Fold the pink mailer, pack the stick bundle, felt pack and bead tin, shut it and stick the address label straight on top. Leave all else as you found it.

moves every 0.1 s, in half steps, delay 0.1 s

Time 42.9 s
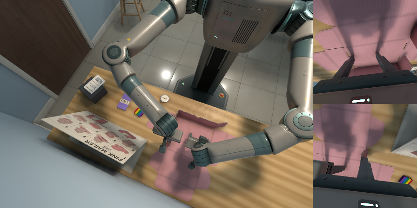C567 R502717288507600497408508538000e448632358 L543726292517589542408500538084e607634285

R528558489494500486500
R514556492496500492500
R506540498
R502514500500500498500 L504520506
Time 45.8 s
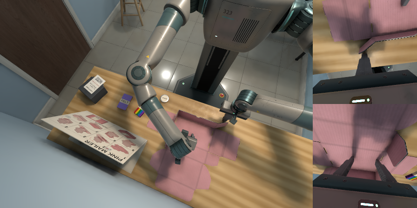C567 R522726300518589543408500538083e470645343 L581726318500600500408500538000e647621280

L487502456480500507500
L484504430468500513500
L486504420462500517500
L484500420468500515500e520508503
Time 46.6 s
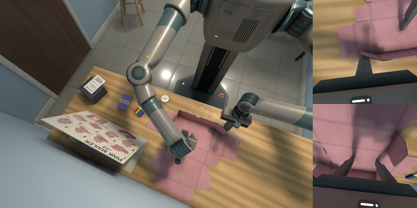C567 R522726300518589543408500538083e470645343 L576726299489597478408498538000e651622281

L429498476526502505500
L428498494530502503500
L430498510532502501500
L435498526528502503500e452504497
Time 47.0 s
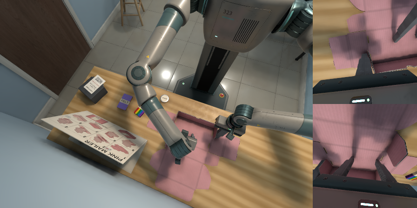C567 R522726300518589543408500538083e470645343 L565726294486599490408491538000e647621280

L439498538524502505500e458506497
L449500549518502507500
L456500557512500508500
L468500553506500508500
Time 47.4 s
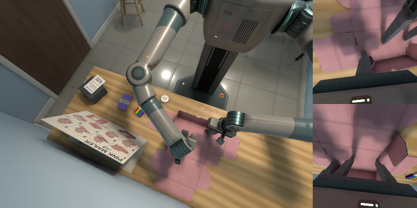C567 R522726300518589543408500538083e470645343 L555726300484599505409484538000e640622280

L481500537
L488498496500500500500
L488496442498500494500
L497492400496500488500
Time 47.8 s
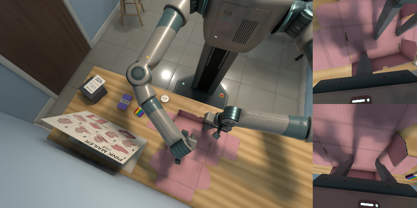C567 R522726300518589543408500538083e470645343 L551726306481598507409480537000e637624280

L517488384494500486500e500478500
L547486385494500484500e516474500
Re504508500 L571484394492500484500e536472501
L587488400492500484500e544480501
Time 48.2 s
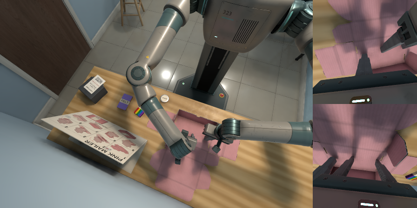C567 R522726300518589543408500538083e470645343 L553725289488599505408487538000e637620280

L593492405492500486500e548482503
Re504512500 L581506402492500484500
L553518395492500484500
L523518407494500486500
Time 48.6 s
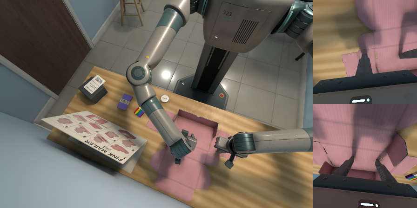C567 R522726300518589543408500538083e470645343 L568724272497600501408497538000e644617280

L508518442
hold
hold
hold
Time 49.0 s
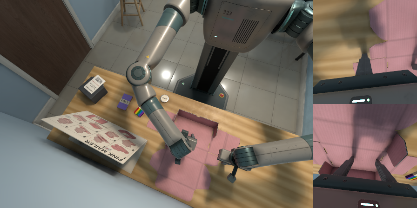C567 R522726300518589543408500538083e470644342 L571726260503600499408503538000e641618280

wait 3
L498500500
hold
hold
L492512502
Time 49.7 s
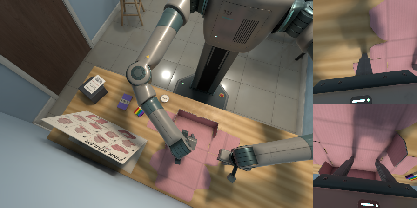C567 R522726300518589543408500538083e470644343 L571726260503600499408503538000e641618280

L488520504
L486520506
L486510504
L482504505
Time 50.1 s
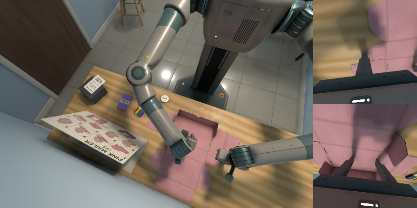C567 R522726300518589543408500538083e470644343 L570728261503600499408504538000e640620280

L474502509
L476492509
L480476509
L474456511
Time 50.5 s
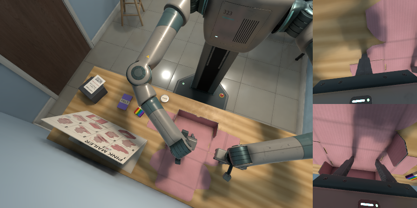C567 R522726300518589543408500538083e470645343 L568728261504600498407505538000e638620280

L466440515
L449438523
L435442528502500506500
L419458534506500512500
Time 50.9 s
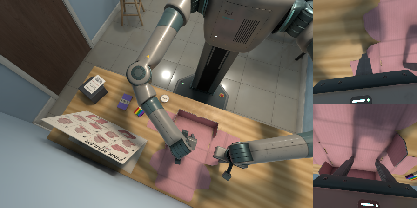C567 R522726300517589543408500538083e470645343 L565718263505600498407506537000e636616280

L413480538507500518500e476502501
R498526502 L417508534509500522500e480524499
L427522530509500524500e490532500
L441540524509500524500
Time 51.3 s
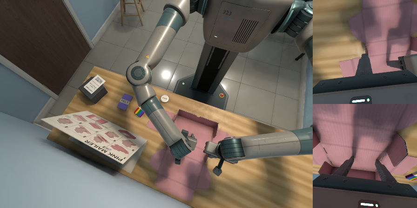C567 R522726300518589543408500538083e470645342 L551715268496600502407495538000e631614280

L456552517509500522500
L472558511
L486558506
L494542504
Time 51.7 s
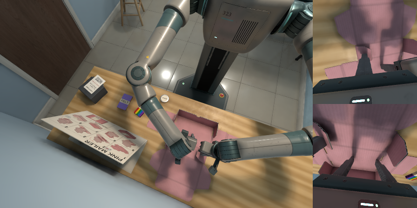C567 R522726300518589543408500538083e470645343 L544723271485599506409483537000e631623280

L498514500
L498464496504502492500
L500422490511502482524e468456501
L505388478513502476500e456434505
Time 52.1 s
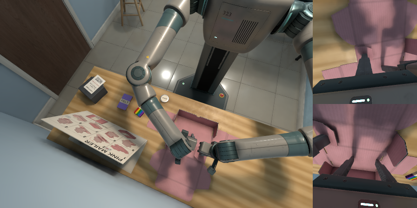C567 R522726300518589543408500538083e470645342 L543724271486599508408485537000e630626280

L513390472515502472536
L527446465515502472500
L537504463515502472500
L533532473
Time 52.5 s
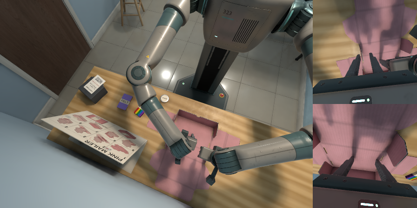C567 R522726300518589543408500538083e470644342 L546709266501599516407495537036e623616281

hold
L506508494500500496500
hold
hold
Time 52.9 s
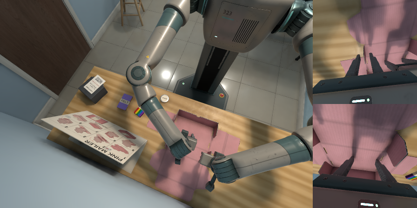C567 R522726300518589543408500538083e470644343 L549713264507598519407500538036e619620281

hold
L502518500
L502538504
L504552506
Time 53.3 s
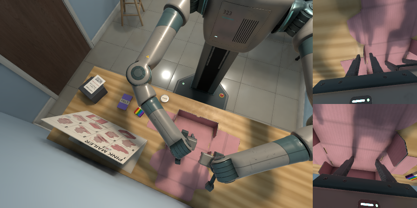C567 R522726300518589543408500538083e470644342 L550715264508598519407500538036e619622281

L502554506
L500538504
R498522502 L498520502500500500464
R496506500 L496506500
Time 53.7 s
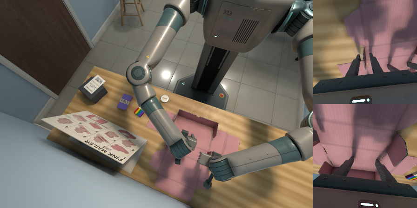C567 R522726300518589543408500538083e470644342 L550722265508598519407500538035e618626282

R494482496 L498500502498500502500e498492500
R486448486496500502500 L502496502486500506500
R481414477494500504460 L504492506472500511500
R477392473492500504460 L506488510460500515500
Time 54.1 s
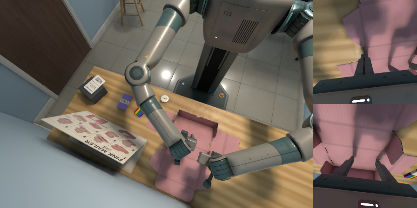C567 R521722298517589542408499538084e469643343 L549722264507599516407500538003e619624281

R473392473492500504460 L508486514455500519500
R451414473492500502500e484444502 L508488516455500519500
R427442472494500502500 L506488516455502519500
R403472473494500504500 L505490518455502519500e524468501
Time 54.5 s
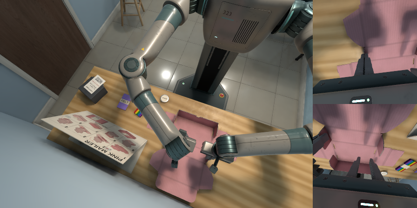C567 R515706294515591538408500539036e466632343 L550720266497599490407501537002e628616280

R399492475494500504500 L505492518455502519500e518480501
R424500484 L505494520455502519500e510496500
L507494520455502519500
L507496520455500519500
